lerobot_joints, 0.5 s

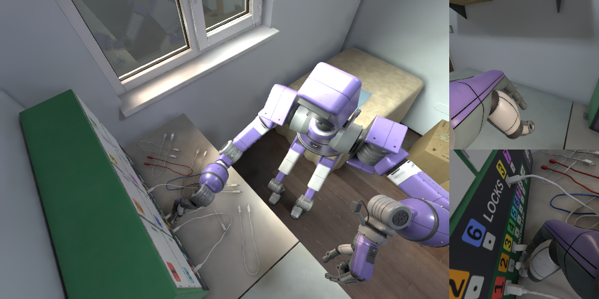R joints 72 27 -21 83 -2 -90 144, 686 -356 49, 80 1 -59, -29 -86 -41, 0, tips 9 38 124, 16 57 126, 7 45 63, -10 43 56. L joints 120 68 -61 129 58 -79 99, 539 201 302, 43 -44 -79, -85 -50 -19, 13, tips 15 -27 124, 15 -67 125, 6 -44 74, -10 -40 66. Torso joints 343. Base. Camera 717 36 1006, -40 -37 -84, -59 81 -7
{"right_j1.pos": 72.5, "right_j2.pos": 26.7, "right_j3.pos": -21.4, "right_j4.pos": 82.9, "right_j5.pos": -1.6, "right_j6.pos": -90.2, "right_j7.pos": 143.7, "right_grip.pos": 0, "right_thumb_x.pos": 9.0, "right_thumb_y.pos": 37.8, "right_thumb_z.pos": 123.8, "right_index_x.pos": 16.2, "right_index_y.pos": 57.4, "right_index_z.pos": 125.8, "right_middle_x.pos": 6.6, "right_middle_y.pos": 44.7, "right_middle_z.pos": 63.5, "right_ring_x.pos": -10.1, "right_ring_y.pos": 43.4, "right_ring_z.pos": 55.9, "left_j1.pos": 120.3, "left_j2.pos": 67.9, "left_j3.pos": -61.0, "left_j4.pos": 129.0, "left_j5.pos": 57.7, "left_j6.pos": -78.6, "left_j7.pos": 99.2, "left_grip.pos": 13, "left_thumb_x.pos": 15.2, "left_thumb_y.pos": -27.3, "left_thumb_z.pos": 124.1, "left_index_x.pos": 15.1, "left_index_y.pos": -66.5, "left_index_z.pos": 125.2, "left_middle_x.pos": 6.4, "left_middle_y.pos": -43.6, "left_middle_z.pos": 74.1, "left_ring_x.pos": -9.9, "left_ring_y.pos": -39.7, "left_ring_z.pos": 66.1, "t1.pos": 342.7, "forward.pos": 0.0, "left.pos": 0.0, "turn_left.pos": 0.0}

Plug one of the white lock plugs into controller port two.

{"right_j1.pos": 74.4, "right_j2.pos": 25.6, "right_j3.pos": -21.8, "right_j4.pos": 79.6, "right_j5.pos": -1.9, "right_j6.pos": -88.7, "right_j7.pos": 143.2, "right_grip.pos": 0, "right_thumb_x.pos": 18.3, "right_thumb_y.pos": 71.5, "right_thumb_z.pos": 107.1, "right_index_x.pos": 22.7, "right_index_y.pos": 23.8, "right_index_z.pos": 107.9, "right_middle_x.pos": 6.6, "right_middle_y.pos": 44.6, "right_middle_z.pos": 63.3, "right_ring_x.pos": -10.1, "right_ring_y.pos": 42.6, "right_ring_z.pos": 56.4, "left_j1.pos": 120.2, "left_j2.pos": 67.8, "left_j3.pos": -61.1, "left_j4.pos": 128.8, "left_j5.pos": 57.6, "left_j6.pos": -78.5, "left_j7.pos": 99.2, "left_grip.pos": 14, "left_thumb_x.pos": 15.6, "left_thumb_y.pos": -26.4, "left_thumb_z.pos": 124.4, "left_index_x.pos": 14.9, "left_index_y.pos": -66.2, "left_index_z.pos": 125.1, "left_middle_x.pos": 6.3, "left_middle_y.pos": -43.8, "left_middle_z.pos": 74.3, "left_ring_x.pos": -9.9, "left_ring_y.pos": -40.0, "left_ring_z.pos": 66.7, "t1.pos": 342.7, "forward.pos": 0.1, "left.pos": -0.1, "turn_left.pos": 0.0}
